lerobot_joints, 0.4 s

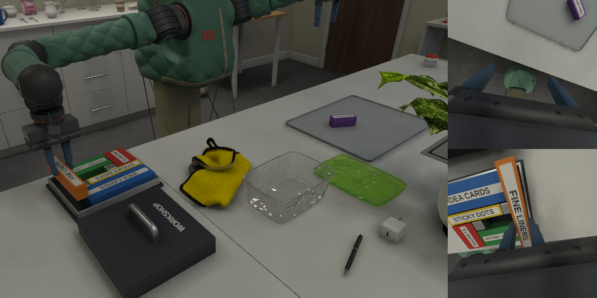R joints 126 96 -117 82 85 -98 -9, 540 -937 93, 0 0 -100, -8 -100 0, 26. L joints 114 41 -89 114 -67 97 -105, 634 97 306, 0 0 -100, 0 -100 0, 110. Torso joints 466. Base. Camera 1334 -1222 573, -59 64 -50, 73 68 0
{"right_j1.pos": 126.5, "right_j2.pos": 96.2, "right_j3.pos": -117.1, "right_j4.pos": 82.4, "right_j5.pos": 85.1, "right_j6.pos": -98.1, "right_j7.pos": -8.7, "right_grip.pos": 24, "left_j1.pos": 114.1, "left_j2.pos": 41.0, "left_j3.pos": -89.5, "left_j4.pos": 114.4, "left_j5.pos": -66.8, "left_j6.pos": 96.9, "left_j7.pos": -105.0, "left_grip.pos": 100, "t1.pos": 466.1, "forward.pos": 0.0, "left.pos": 0.0, "turn_left.pos": 0.0}

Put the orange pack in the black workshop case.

{"right_j1.pos": 126.0, "right_j2.pos": 96.4, "right_j3.pos": -117.2, "right_j4.pos": 82.5, "right_j5.pos": 85.2, "right_j6.pos": -97.5, "right_j7.pos": -8.3, "right_grip.pos": 0, "left_j1.pos": 114.1, "left_j2.pos": 41.0, "left_j3.pos": -89.5, "left_j4.pos": 114.4, "left_j5.pos": -66.8, "left_j6.pos": 96.9, "left_j7.pos": -105.0, "left_grip.pos": 100, "t1.pos": 466.1, "forward.pos": 0.0, "left.pos": 0.0, "turn_left.pos": 0.0}
